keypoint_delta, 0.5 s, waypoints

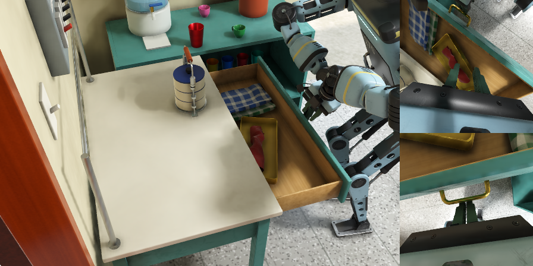R 404 1111 1241, -29 95 -9, -29 0 96, 4. L 361 940 1073, -28 93 25, 53 37 -77, 32. Base. Camera 1145, -2 69 72, 100 3 0

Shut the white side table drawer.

R453505486478490489476490498 L499501500500500499500500499 B500500500
